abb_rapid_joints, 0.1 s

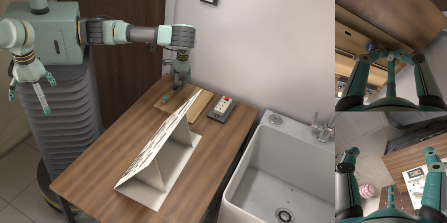R joints 108 10 -77 103 -112 125 143, 382 23 1175, 0 0 -100, 0 100 0, 142, tips 0 -82 147, 71 41 147, -71 41 147. L joints 113 57 103 116 75 65 12, -16 601 894, 0 0 -100, -93 -38 0, 13, tips 0 15 146, 13 -8 146, -13 -7 145. Torso joints 406. Base. Camera 1175 326 1853, -71 13 -70, 13 99 6
T_ROB_R: MoveAbsJ [108.4,10.3,-77.4,103.2,-112.4,125.2,143.0], vmax, fine, tool0;
T_ROB_R: g_MoveTo 142.1;
T_ROB_R: Set_thumb [0.0,-81.8,146.7];
T_ROB_R: Set_index [70.7,40.8,146.7];
T_ROB_R: Set_middle [-70.7,40.8,146.7];
T_ROB_L: MoveAbsJ [112.6,57.1,103.5,115.8,75.2,65.0,12.3], vmax, fine, tool0;
T_ROB_L: g_MoveTo 13.5;
T_ROB_L: Set_thumb [0.0,14.7,146.0];
T_ROB_L: Set_index [13.2,-7.6,146.0];
T_ROB_L: Set_middle [-12.6,-6.7,145.3];
Set_torso [405.7];
Set_base [0.0,0.0,0.0];

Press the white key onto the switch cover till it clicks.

T_ROB_L: MoveAbsJ [113.3,56.3,101.6,116.4,73.8,66.4,12.3], vmax, fine, tool0;
T_ROB_L: g_MoveTo 0.0;
T_ROB_L: Set_thumb [0.0,4.8,141.4];
T_ROB_L: Set_index [-0.1,0.1,138.3];
T_ROB_L: Set_middle [-0.6,0.2,138.9];
